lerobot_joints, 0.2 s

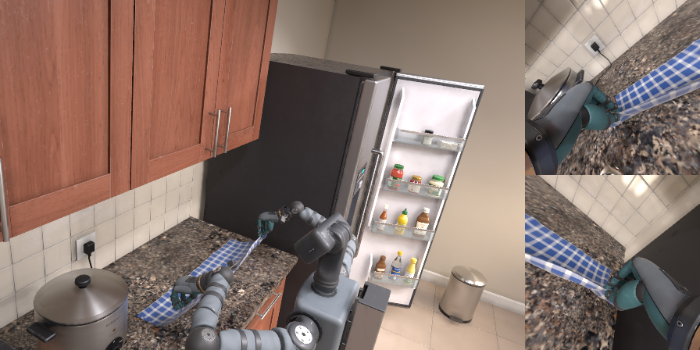R joints 106 91 -88 95 87 -59 5, 462 -444 1021, 19 0 -98, 98 0 19, 0, tips 16 37 123, 22 49 125, 5 47 125, -13 47 122, -28 49 109. L joints 112 52 -96 126 61 -79 78, 463 131 1021, 20 0 -98, -98 0 -20, 0, tips 15 -41 125, 22 -53 127, 2 -47 124, -13 -47 122, -28 -49 110. Torso joints 672. Camera -118 1004 1886, 37 -86 -35, -89 -43 14
{"right_j1.pos": 105.7, "right_j2.pos": 90.9, "right_j3.pos": -88.3, "right_j4.pos": 94.9, "right_j5.pos": 87.5, "right_j6.pos": -59.2, "right_j7.pos": 4.7, "right_grip.pos": 0, "right_thumb_x.pos": 15.7, "right_thumb_y.pos": 37.5, "right_thumb_z.pos": 123.0, "right_index_x.pos": 21.8, "right_index_y.pos": 48.7, "right_index_z.pos": 125.1, "right_middle_x.pos": 5.2, "right_middle_y.pos": 46.6, "right_middle_z.pos": 124.5, "right_ring_x.pos": -13.0, "right_ring_y.pos": 47.4, "right_ring_z.pos": 121.7, "right_little_x.pos": -27.8, "right_little_y.pos": 48.6, "right_little_z.pos": 109.2, "left_j1.pos": 112.4, "left_j2.pos": 52.2, "left_j3.pos": -96.0, "left_j4.pos": 126.1, "left_j5.pos": 61.0, "left_j6.pos": -78.6, "left_j7.pos": 77.9, "left_grip.pos": 0, "left_thumb_x.pos": 15.3, "left_thumb_y.pos": -40.9, "left_thumb_z.pos": 124.7, "left_index_x.pos": 22.1, "left_index_y.pos": -53.3, "left_index_z.pos": 126.6, "left_middle_x.pos": 2.3, "left_middle_y.pos": -47.3, "left_middle_z.pos": 124.5, "left_ring_x.pos": -12.7, "left_ring_y.pos": -46.8, "left_ring_z.pos": 121.8, "left_little_x.pos": -28.0, "left_little_y.pos": -48.7, "left_little_z.pos": 109.6, "t1.pos": 672.4}

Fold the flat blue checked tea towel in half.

{"right_j1.pos": 103.7, "right_j2.pos": 93.9, "right_j3.pos": -89.1, "right_j4.pos": 97.8, "right_j5.pos": 87.9, "right_j6.pos": -60.4, "right_j7.pos": 4.6, "right_grip.pos": 0, "right_thumb_x.pos": 20.3, "right_thumb_y.pos": 71.8, "right_thumb_z.pos": 103.9, "right_index_x.pos": 18.4, "right_index_y.pos": 26.4, "right_index_z.pos": 113.4, "right_middle_x.pos": 5.1, "right_middle_y.pos": 36.7, "right_middle_z.pos": 118.8, "right_ring_x.pos": -12.9, "right_ring_y.pos": 48.1, "right_ring_z.pos": 121.7, "right_little_x.pos": -27.9, "right_little_y.pos": 49.3, "right_little_z.pos": 109.2, "left_j1.pos": 110.4, "left_j2.pos": 53.1, "left_j3.pos": -96.6, "left_j4.pos": 129.5, "left_j5.pos": 62.0, "left_j6.pos": -79.9, "left_j7.pos": 79.8, "left_grip.pos": 0, "left_thumb_x.pos": 20.8, "left_thumb_y.pos": -80.6, "left_thumb_z.pos": 101.2, "left_index_x.pos": 18.2, "left_index_y.pos": -26.2, "left_index_z.pos": 112.9, "left_middle_x.pos": 5.3, "left_middle_y.pos": -37.7, "left_middle_z.pos": 118.9, "left_ring_x.pos": -12.6, "left_ring_y.pos": -47.0, "left_ring_z.pos": 121.8, "left_little_x.pos": -27.7, "left_little_y.pos": -49.1, "left_little_z.pos": 109.6, "t1.pos": 672.4}
